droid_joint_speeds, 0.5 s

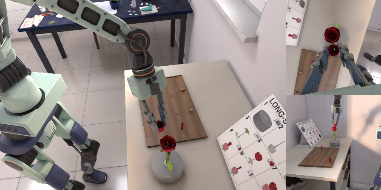R joints 18 24 28 108 -40 44 -101, 552 -25 1064, 25 -23 -94, -69 -72 0, 27. Torso joints 433. Base. Camera 624 -424 1629, -19 66 -73, 98 20 -8

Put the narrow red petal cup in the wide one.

[0.01, 0.00, -0.01, -0.04, 0.00, 0.03, -0.02, 0.84, 0.000, 0.000, 0.000, 0.000]
